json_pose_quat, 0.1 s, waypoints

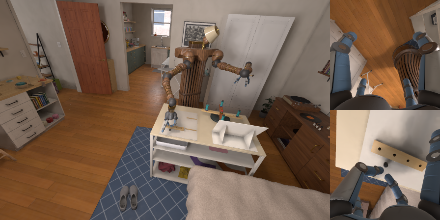R 663 -722 881, -1 1 -100, 83 56 0, 11, tips 0 -18 174, 143 0 160, 0 12 172, -141 0 162. L 251 663 1080, 0 0 -100, 95 -31 0, 195, tips 0 110 179, 110 0 179, 0 -110 179, -110 0 179. Base. Camera 1699 -1247 1790, -78 34 -53, 37 93 6
{"right": {"position": [0.663, -0.722, 0.881], "rotation": [0.004, -0.471, -0.882, -0.003], "gripper": 0.011, "thumb": [0.000, -0.018, 0.174], "index": [0.143, 0.000, 0.160], "middle": [0.000, 0.012, 0.172], "ring": [-0.141, 0.000, 0.162]}, "left": {"position": [0.251, 0.663, 1.080], "rotation": [0.001, -0.809, -0.588, 0.000], "gripper": 0.195, "thumb": [0.000, 0.110, 0.179], "index": [0.110, 0.000, 0.179], "middle": [0.000, -0.110, 0.179], "ring": [-0.110, 0.000, 0.179]}, "base": [0.000, 0.000, 0.000]}

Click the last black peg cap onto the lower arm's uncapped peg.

{"right": {"position": [0.663, -0.721, 0.876], "rotation": [0.002, -0.471, -0.882, -0.001], "gripper": 0.030, "thumb": [0.000, -0.025, 0.179], "index": [0.146, 0.000, 0.157], "middle": [0.000, 0.025, 0.179], "ring": [-0.146, 0.000, 0.158]}, "base": [0.000, 0.000, 0.001]}
